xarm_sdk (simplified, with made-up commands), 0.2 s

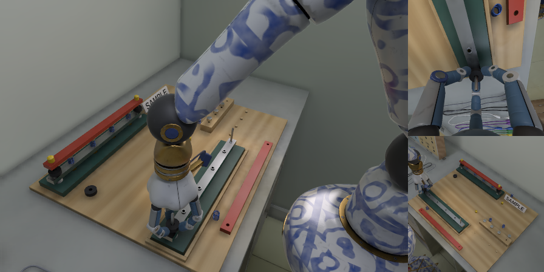R 432 179 69, 0 0 -100, -72 69 0, 22, tips 0 -19 146, 16 9 146, -17 10 146. Base. Camera 246 485 564, 32 -73 -61, -89 -44 6
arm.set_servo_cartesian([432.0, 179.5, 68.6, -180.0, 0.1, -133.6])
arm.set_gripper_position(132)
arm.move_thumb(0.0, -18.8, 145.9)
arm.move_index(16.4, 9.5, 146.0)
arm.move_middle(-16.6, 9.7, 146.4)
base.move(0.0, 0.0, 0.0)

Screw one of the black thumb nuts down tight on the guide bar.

arm.set_servo_cartesian([431.5, 179.1, 69.0, -180.0, 0.1, -162.7])
arm.set_gripper_position(45)
arm.move_thumb(0.0, -9.2, 141.8)
arm.move_index(4.3, 1.8, 139.0)
arm.move_middle(-3.3, 3.0, 140.1)
